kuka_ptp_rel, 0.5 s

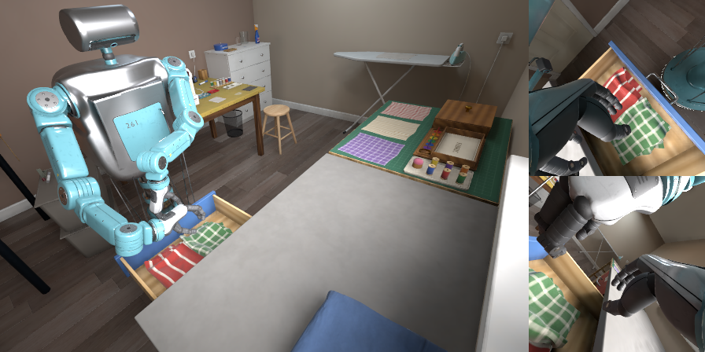R joints 42 17 -16 55 93 -83 -101, 533 -125 857, 15 55 -82, -11 84 54, 34, tips 15 22 125, 21 71 126, 4 71 126. L joints 61 -22 -66 52 43 -91 -25, 411 -124 857, 0 55 -84, 0 84 55, 34, tips 15 -23 124, 21 -71 125, 4 -71 125. Torso joints 325. Base. Camera 1115 -423 1461, -54 61 -58, 78 62 -7

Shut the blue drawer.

R: PTP_REL {A1 0.45, A2 0.15, A3 0.29, A4 -1.57, A5 0.49, A6 -0.59, A7 -1.13}
L: PTP_REL {A1 0.61, A2 -1.64, A3 -0.06, A4 -3.13, A5 -0.04, A6 0.88, A7 -0.71}
L: GRIP(33.9)
SET_base({forward -21.3, left 77.8, turn_left 0.02})
